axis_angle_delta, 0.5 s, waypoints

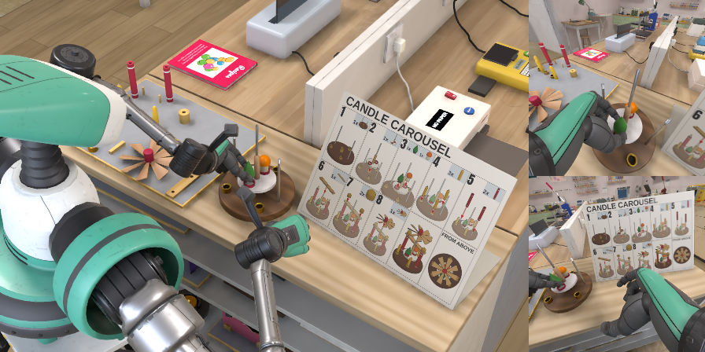R 423 -107 123, 18 65 -74, 97 -26 1, 51, tips 15 1 124, 15 92 126, 6 44 74, -10 40 66, -21 39 60. L 506 97 96, 53 -34 -78, -49 -87 4, 13, tips 15 -26 124, 15 -64 126, 6 -45 63, -10 -42 56, -22 -42 51. Base. Camera -289 -935 1277, 47 57 -68, 77 -64 -1

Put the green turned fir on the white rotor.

right position: 0.0 0.0 0.0; gripper: 5.1; thumb: 0.0 0.0 0.0; index: 0.0 0.0 0.0; middle: 0.0 0.0 0.0; ring: 0.0 -0.1 0.0; little: 0.1 0.0 0.0
left position: 0.1 -0.2 -1.1; rotation: 0.33 -0.95 0.01 0.5; gripper: 0.0; thumb: 0.1 -1.5 -0.4; index: 0.2 1.4 -0.4; middle: 0.0 0.0 0.0; ring: 0.0 0.0 0.0; little: 0.1 0.1 0.0
base: 0.0 0.0 0.0
